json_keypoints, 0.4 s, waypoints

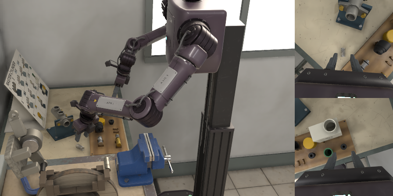R 346 -325 905, 32 -6 -94, -19 -98 -1, 45. L 513 16 877, 24 -28 -93, -76 -65 0, 39. Base. Camera 422 1439 1880, -12 -86 -49, -99 13 2
{"right": {"points": [307.0, -318.6, 1017.9, 352.1, -293.3, 904.8, 339.8, -357.6, 904.4]}, "left": {"points": [484.4, 49.3, 988.4, 490.9, -3.3, 876.8, 535.8, 35.0, 877.0]}, "base": [0.0, 0.0, 0.000]}

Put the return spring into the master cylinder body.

{"right": {"points": [307.7, -319.5, 1017.4, 352.8, -294.2, 904.3, 340.4, -358.4, 903.9]}, "left": {"points": [467.5, 64.1, 968.0, 479.1, 11.1, 857.0, 520.5, 53.1, 856.9]}}
